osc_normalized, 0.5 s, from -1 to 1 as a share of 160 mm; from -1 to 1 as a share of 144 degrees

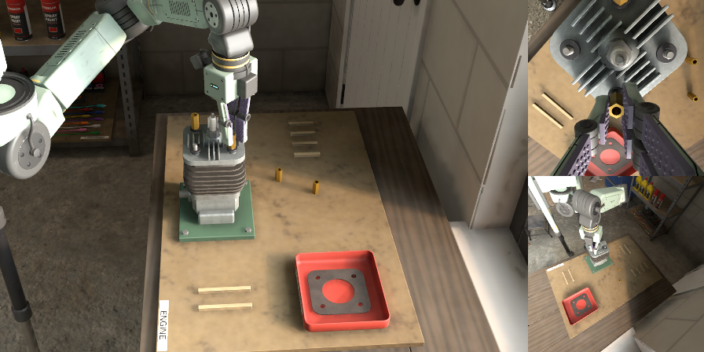R 626 5 238, 0 0 -100, 68 73 0, 11. Base. Camera 593 -1036 1005, 7 76 -64, 100 -7 2

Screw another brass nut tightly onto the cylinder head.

[-0.002, 0.000, -0.001, 0.000, 0.000, 0.015, 0.56, 0.000, 0.000, 0.000]
